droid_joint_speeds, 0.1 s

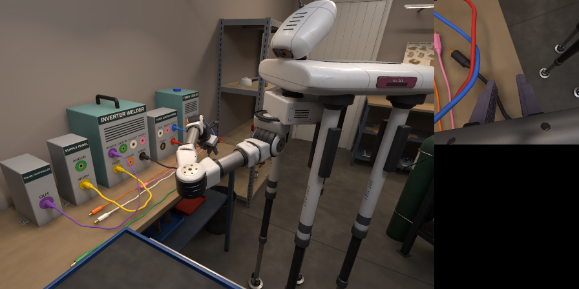R joints -33 81 82 138 72 72 33, 408 -273 64, -42 -39 -82, -69 73 0, 28. Torso joints 594. Base. Camera 610 783 558, -19 -90 -39, -98 19 3

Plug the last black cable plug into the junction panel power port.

[0.00, 0.00, 0.00, 0.00, 0.00, 0.00, 0.00, 0.74, 0.000, 0.000, 0.000, 0.00]
